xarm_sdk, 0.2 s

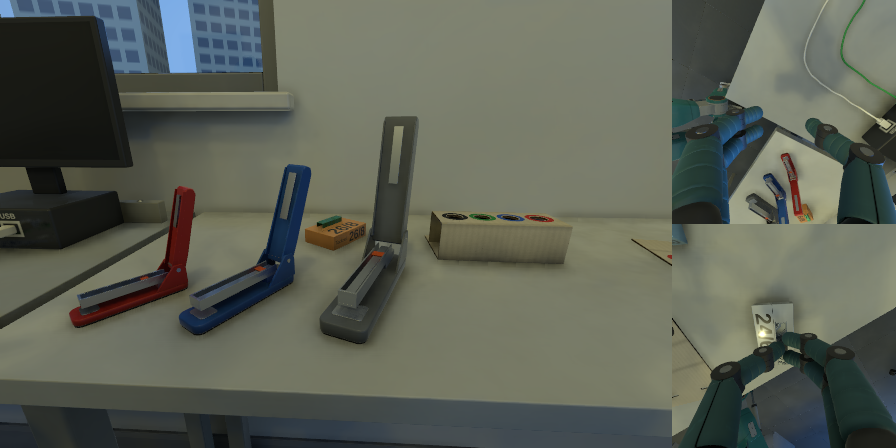R 183 -778 78, 0 1 -100, -78 -62 0, 0, tips 0 -8 144, 12 6 145, -12 6 146. L 422 339 173, 1 1 -100, 98 17 1, 47, tips 0 33 145, 12 -31 147, -12 -31 146. Base. Head -15 18. Camera 182 -24 172, 92 -25 -31, -26 -97 0
right.set_servo_cartesian([182.7, -777.9, 78.5, -179.8, 0.7, -51.6])
right.set_gripper_position(0)
right.move_thumb(0.0, -7.6, 144.0)
right.move_index(11.5, 6.3, 145.2)
right.move_middle(-11.5, 6.2, 145.5)
left.set_servo_cartesian([422.1, 339.5, 172.6, 179.4, -0.2, 99.9])
left.set_gripper_position(315)
left.move_thumb(0.0, 32.7, 145.1)
left.move_index(11.5, -31.1, 146.9)
left.move_middle(-11.5, -31.2, 146.3)
base.move(0.0, 0.0, 0.0)
head.move(-15.1, 18.0)

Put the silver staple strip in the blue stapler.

right.set_servo_cartesian([182.7, -777.9, 87.5, -179.7, 0.7, -51.6])
right.move_thumb(0.0, 0.5, 139.9)
right.move_index(11.5, 0.5, 142.3)
right.move_middle(-11.5, -0.6, 142.6)
left.set_servo_cartesian([422.1, 339.4, 172.8, 179.4, -0.2, 99.9])
left.set_gripper_position(320)
left.move_thumb(0.0, 32.7, 145.2)
left.move_index(11.5, -31.5, 147.0)
left.move_middle(-11.5, -31.5, 146.3)
base.move(-0.1, 0.0, 0.0)
